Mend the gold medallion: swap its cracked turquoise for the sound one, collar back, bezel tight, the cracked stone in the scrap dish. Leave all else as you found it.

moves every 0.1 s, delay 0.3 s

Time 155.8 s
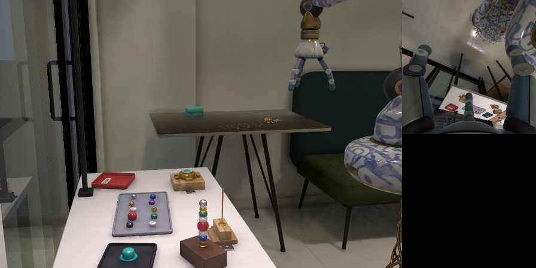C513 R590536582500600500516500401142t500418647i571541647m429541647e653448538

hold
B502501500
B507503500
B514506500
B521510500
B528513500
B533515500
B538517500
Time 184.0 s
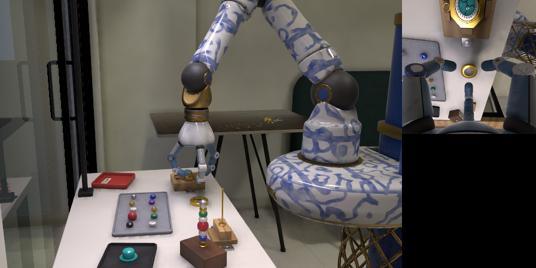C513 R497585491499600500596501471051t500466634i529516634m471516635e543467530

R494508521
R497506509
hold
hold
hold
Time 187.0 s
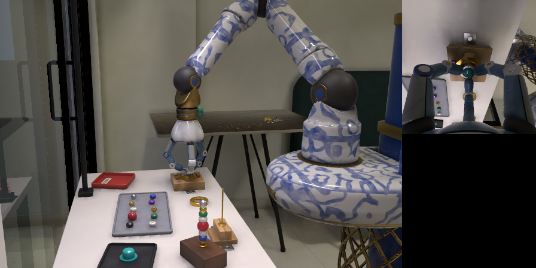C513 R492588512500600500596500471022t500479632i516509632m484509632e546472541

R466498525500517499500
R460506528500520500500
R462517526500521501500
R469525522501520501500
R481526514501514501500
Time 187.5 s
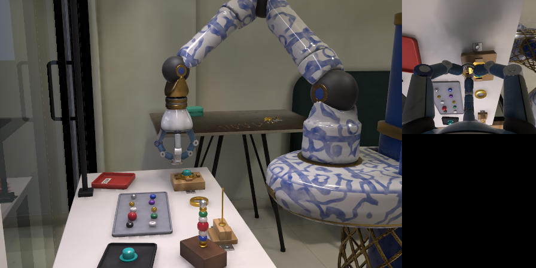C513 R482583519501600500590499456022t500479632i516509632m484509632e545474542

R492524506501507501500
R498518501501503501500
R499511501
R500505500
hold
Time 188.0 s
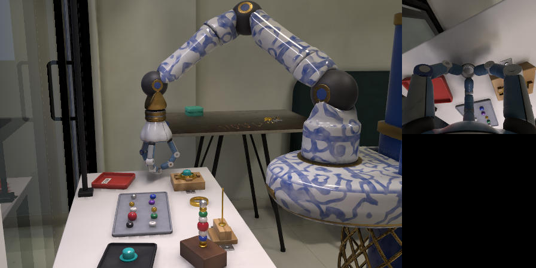C513 R469594529501600500573499432022t500479632i516509632m484509632e533485545

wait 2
Rt500501499i498499499m502498499
Rt500500499i499500500m501500500
Rt500499500i501501500m499501500
Rt500498500i502501500m498501500
Rt500497500i503502500m497502500
R500501500
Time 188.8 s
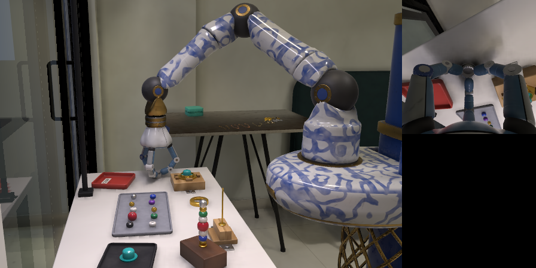C513 R469597529500600500572500431022t500479632i516509632m484509632e532486545

Rt500499500i502502500m497502500
Rt500500501
R500497500i501501501
R500493500
R501489500
R502484499
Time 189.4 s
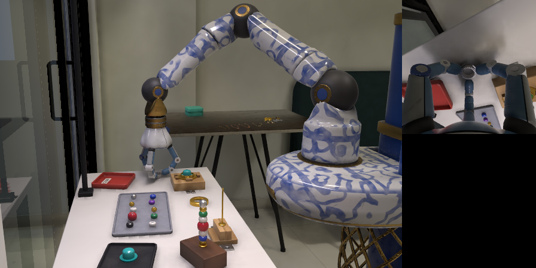C513 R469598529500600500572500431030t500476632i519511632m480512632e532487545

R507478495e512488499
R515474488e518481497
R525475482e521474492
R532481477
R535490475
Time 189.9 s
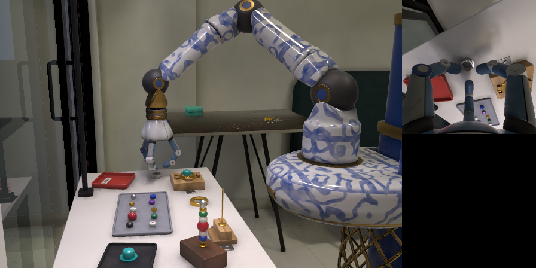C513 R470591528500600500572500431031t500476633i520512633m480512632e536483544

R534497476
R527502480
R518506487
R510507493
hold
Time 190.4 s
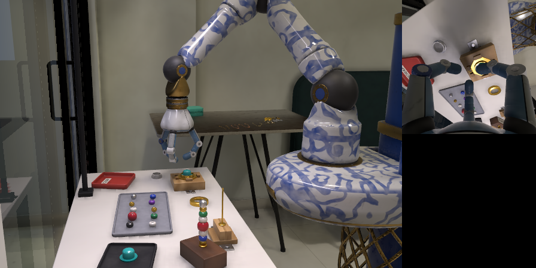C513 R486582516500600501572501431031t500476633i520512633m480512632e546469537

R500501500499500500500
hold
R500500500
R500502499t500502499i499499499m500499500
R500508499t500505498i495497497m504497498
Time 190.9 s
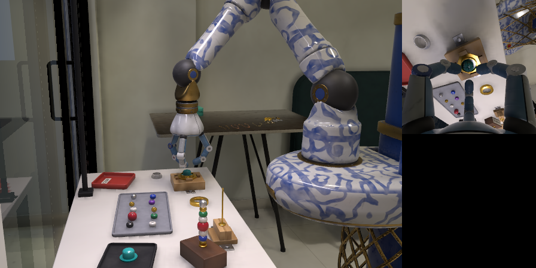C513 R492585512500600500572500431031t500476633i520512633m480512632e547468536

R500512499t500502499i499499499m501499500
R500513499t500504499i495497498m505497498
R500512500t500499501i501501501m500500501
R500509500t500501499i498499499m503499499
R500506500t500499501i502501502m499501502
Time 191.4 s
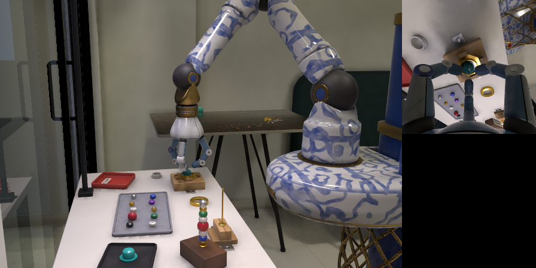C513 R491588512500600500572500431025t500480631i517510631m482510631e545469536

hold
Rt500499502i502501502m498501502
Rt500498502i503502502m498501502
Ri503502503m497501503
Rt500504502i498499502m502499502
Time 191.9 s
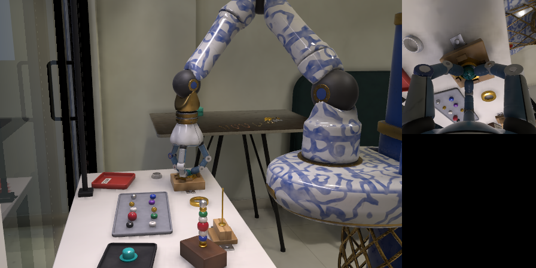C513 R491591512500600500572500431023t500480631i517509631m483510631e543471537

hold
Rt500504501i497498501m503498501
Rt500499500i500500501m504498500
Rt500499500m500500501
Rt500503498i495497497m504497497
Rt500508496i490494494m509495494
Rt500511494i486492491m513493491
R500500500
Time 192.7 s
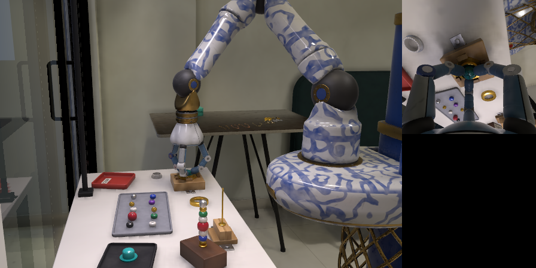C513 R491591512500600500572500431019t500482632i516509632m485508632e543471537

R500495500t500509495
R495490501
R486486501
R472487502500502500500
R455491502500503501500i485490489
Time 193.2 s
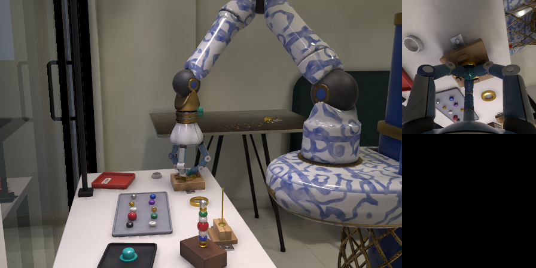C513 R491591512500600500572500431017t500484631i514508632m486508631e543470537

R446497502500503500500t500504498i488494493m507496496
R446498503500503500500t500504499i492496496m506496497
R449499503501504501500t500496505i503503506m496502506
R467500501t500500505i500501505m499501506
Rt500501504m500500505
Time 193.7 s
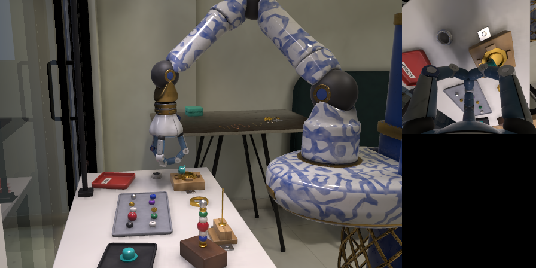C513 R474585513501600500570499429000t500491627i507503627m494504626e536476537

R499499501500500501500t500503502i497499502m502499502
Rt500505500i496498500m504498500
R500500500t500502499i497499498m503498498
Rt500503498i496498497m504498497
Rt500503498m505497497
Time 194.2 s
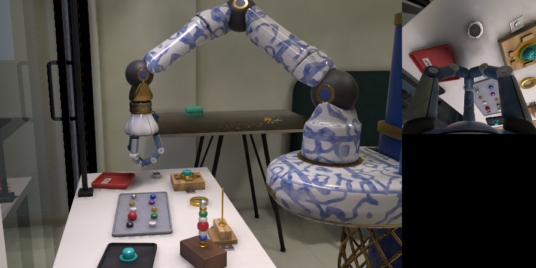C513 R460585514500600500568500426001t500491633i508504633m493504633e528483536

R503497500t500501499i498499498m502499498
R509492500500499500500t500493499i505503499m495503499
R520491499t500486501i512507500m488507500
R530492498500498500500t500485500i513508500m487508500
R539495498m490506500
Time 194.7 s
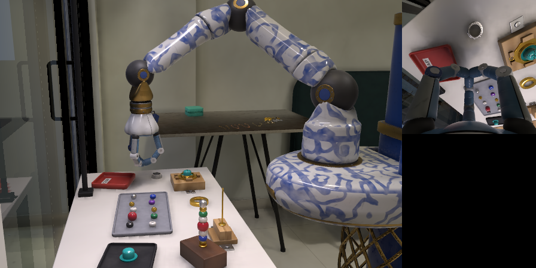C513 R461585514500600500568500426000t500492633i507504633m493504633e529482536

R544497498500498499500t500496499
R543501498499497499500
R539504498
R529506498500498499500
R518507498
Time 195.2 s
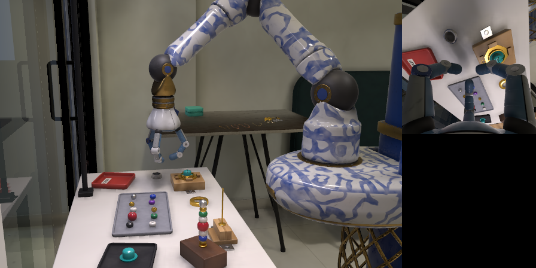C513 R478581513499600501570501428030t500477633i520511633m481511632e540471535

R509506499
hold
hold
R500506500t500502500i499499500m501499500
R500512499t500502499i498499499m502499499
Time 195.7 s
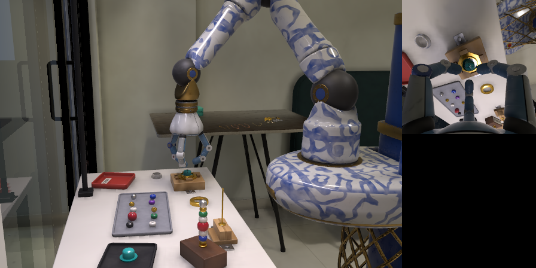C513 R491584512500600500572500431031t500477633i520512633m480512632e547466534

R500513499t500504498i495497497m505497497
R500512500t500501500i499499500m501499500
R500511500t500502500i497498499m503498499
R500509500t500499502i501501502m498501502
Rt500499501
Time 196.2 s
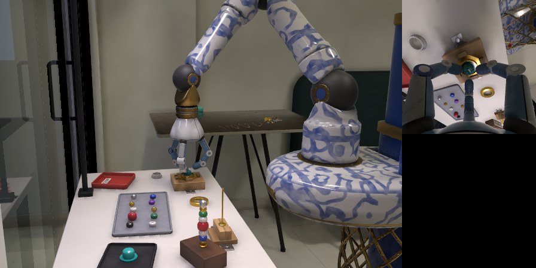C513 R492588512500600500572500431027t500479632i519511632m482511632e544468534

hold
Ri502501502
Rt500498502m497501502
Rt500501502i499500502m500500502
Rt500504501i497499501m503499501
Ri497498501
Rt500504501i496498501m504498501
Rt500499501i500500501m499500501
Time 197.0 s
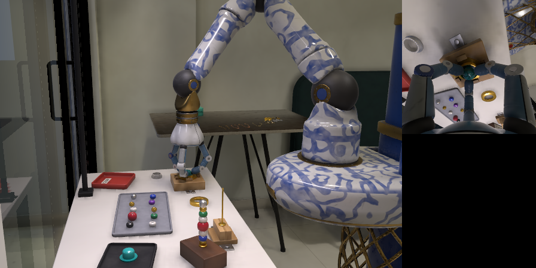C513 R492591512500600500572500431024t500480632i517510632m483510632e543470535

Rt500502498i496498497m504498497
Rt500506495i490495493m509495493
Rt500509494i487493491m513493491
Rm512493493
Rt500508496
hold
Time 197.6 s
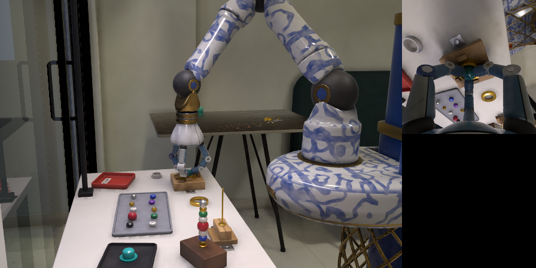C513 R492591512500600500572500431017t500484631i514508631m486508630e542470535

R500500500
R500498500
R500495500
R501492500e506498503
R500490500e507497503
R500491501e506496500
R500495500
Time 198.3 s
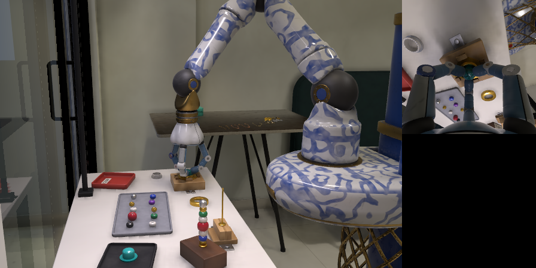C513 R492591512500600500572500431017t500484631i514508631m486508631e543469535

R500498500
hold
hold
R494496500
R486492500
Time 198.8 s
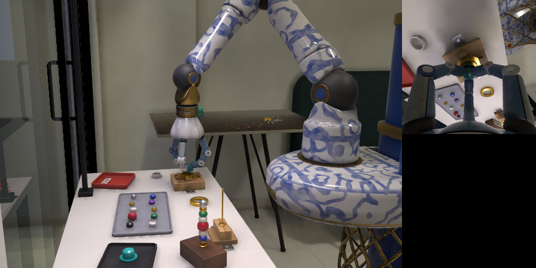C513 R492587512500600500572500431017t500484631i514508631m486508631e545468535

R475492501500502500500
R465493502500503500500
R457495503500503500500
R453497503500503501500
R453500503500503501500
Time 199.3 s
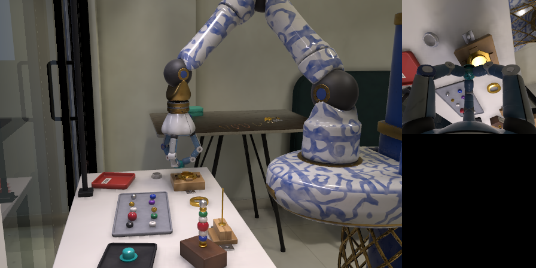C513 R484584512500600500571500429017t500484631i514508631m486508631e543470535

R453502503500503501500
R452504503501503501500
R453505503501503501500
R457508502501503501500
R463511502500503501500m512493491
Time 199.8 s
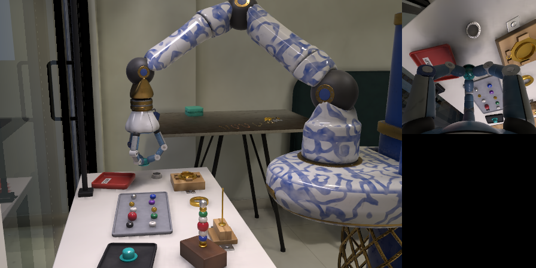C513 R459584514501600499567499426017t500484631i514508631m486508631e529482535

R474512502
R486511501
R494507500
hold
hold
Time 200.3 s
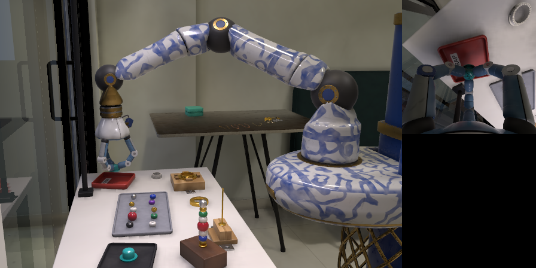C513 R440589515501600499563499423017t500484631i514508631m486508631e515497530

hold
hold
R500503505
R501508510
R501511508
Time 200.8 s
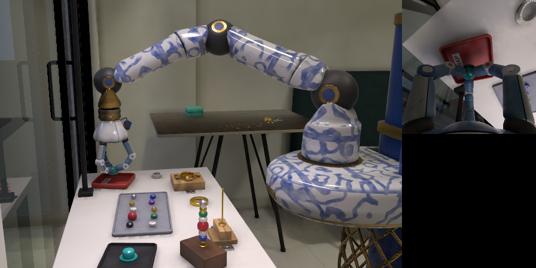C513 R439590515500600500564500423017t500484631i514508631m486508631e514499530

R500512503e498508504
R500512500e497508502
R500510500e498506501
R500505499e499503500
Re500501500
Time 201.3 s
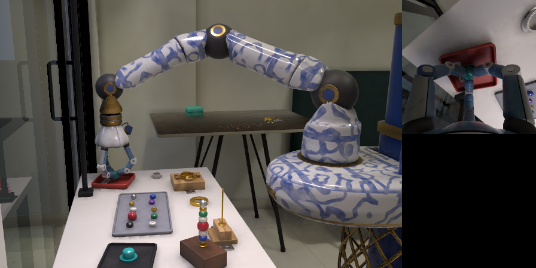C513 R439595518500600500563500423017t500484631i514508631m486508631e513501532

hold
hold
Rt500506497i491495495m509494494
Rt500502499i497498498m503498498
Rt500499500i501500500m499500500
Rt500499500i501501500m499501500
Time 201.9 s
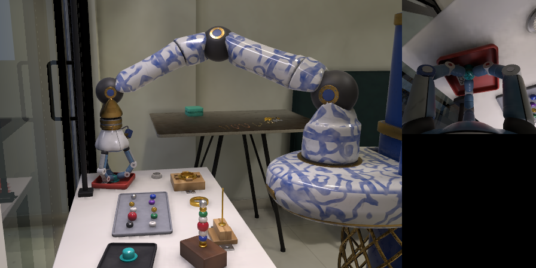C513 R439597518500600500563500423017t500484631i514508631m486508631e513503532

Rt500498500i502501500m498501500
Rt500498500i502501500m498501500
Rt500497500i502501500m498501500
hold
R500499500i501501500m499501500
R500495500i501501501m499501501
R500491500t500499501i501501501m499501501
R501487498i501501501m499501501
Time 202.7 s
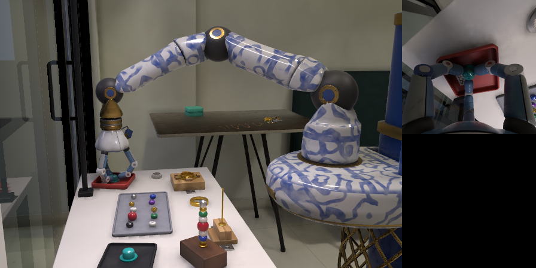C513 R439597518500600500563500423024t500480632i518509632m483510631e513503532

R502483494
R505482481
R508484467m499500500
R510487457
R511489453
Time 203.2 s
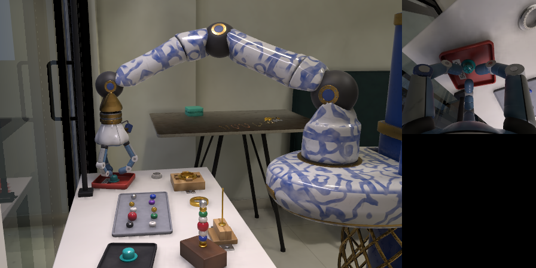C513 R439592517500600500563500423027t500478632i519510632m482511632e514500531

R512492451
R513494450500501500500e498490481
R513496450e497493480
R512496451e496495478
R512497450
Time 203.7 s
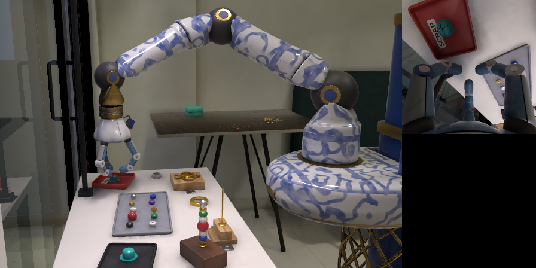C513 R445585494500600500564500423027t500478633i519510632m481511632e515491522

R512498450
R512498450
R512499450
R513500450
R513501450
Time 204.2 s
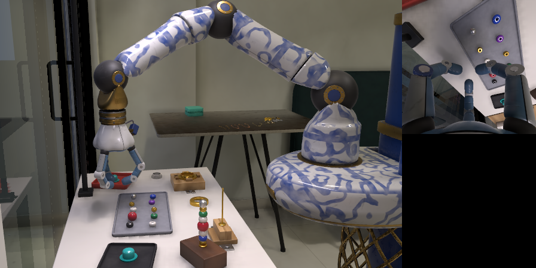C513 R451583467500600500563500422027t500478633i519510632m481511632e513488510

R512501450
R512502451e495509471
R513504451
R512505451
R512506453
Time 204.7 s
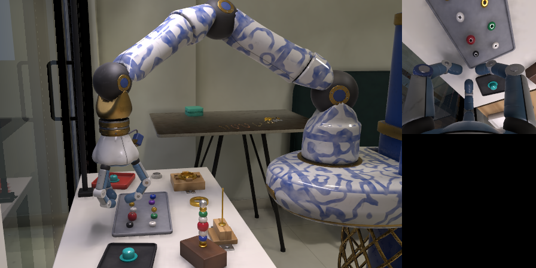C513 R458583440500600500563500422027t500478633i519510632m481511632e510489493

R510508458
R508509470
R505509482
R502505492
hold
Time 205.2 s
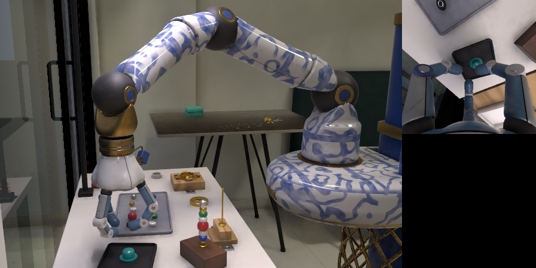C513 R464587415500600501563500422027t500478633i519510632m481511632e509496476

hold
R500500501
R500501501
R503504506500501500500
R506507511
R505511510
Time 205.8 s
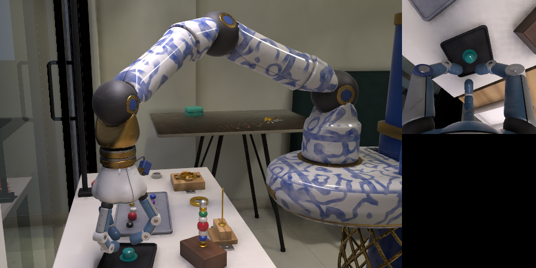C513 R466589410500600500563500422027t500478633i519510632m481511632e509498472

R503514506500501500500
R502514502
R501510501
R500505500
hold
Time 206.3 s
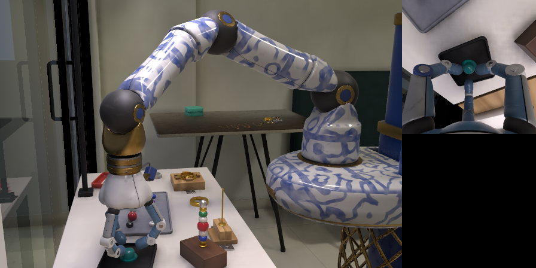C513 R467594413500600500562500421027t500478633i519510632m481511632e509497475

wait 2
Rt500505500i496498500m504498500
hold
Rt500505500i496498500m504498500
Rt500504500i496498500m504498500
Rt500499500i499500500m501500500
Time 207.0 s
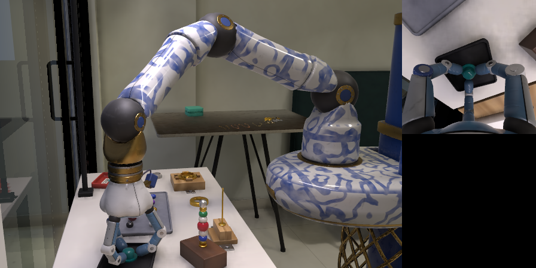C513 R468597413500600500561500421026t500479633i518510633m481510632e508498474

Rt500502497i494497496m505497496
Rt500506495i489494492m510494492
Rt500510493i486492489m514492490
R500497500t500509495i487493491
R500493500i488493491
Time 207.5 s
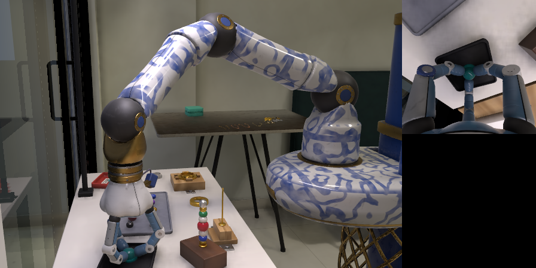C513 R468597413500600500561500421018t500483632i514508632m485508632e508498474

R501487502m513494491
R501482504
R503478513e504484516
R506476528
R509477540
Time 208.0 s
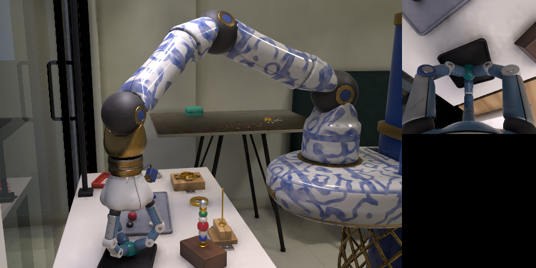C513 R468593414500600500561500421016t500484631i514508632m485508632e509497475

R511482546
R512487548
R512490550
R512492551
R512493551e519483535
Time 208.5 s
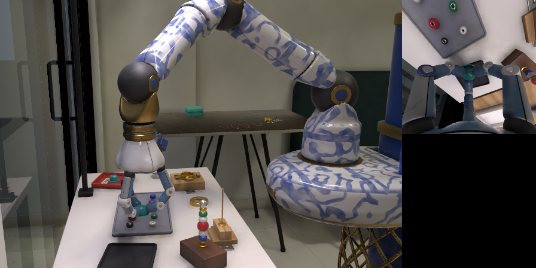C513 R472582432499600500561500421016t500484631i514508632m485508632e514483489

R512494551
R512496551
R512497550
R512498550
R512499551
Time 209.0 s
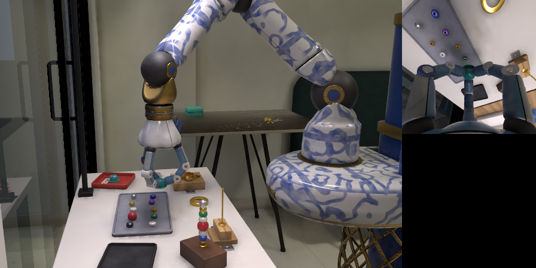C513 R479578459499600500561500421016t500484631i514508632m485508632e525472508

R512500551
R512501550
R512502550
R511504549
R511507546e516502522
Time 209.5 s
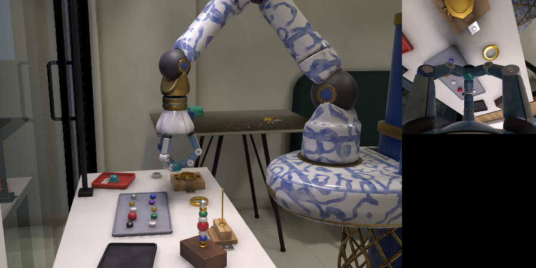C513 R486578487499600500561500421016t500484631i514508632m485508632e538465521

R509508537e511504519
R506509525e504504512
R503508513e500503505
R501504505e499501501
Re499500499
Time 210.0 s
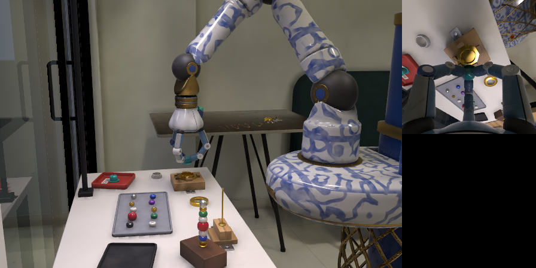C513 R491581510499600500561500421016t500484631i514508632m485508632e548465532

hold
hold
R500505500i488492491
R500511500
R500513500
R500512500
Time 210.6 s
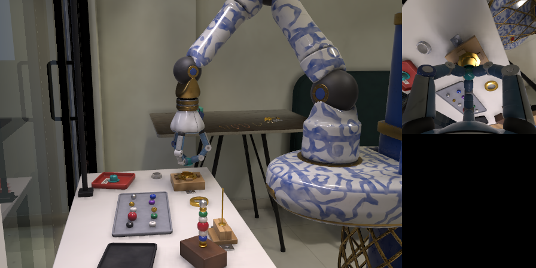C513 R492583512500600500561500421016t500484631i514508632m485508632e548465533

R501510499
R500509499
R500507500
R500505500
R500503500
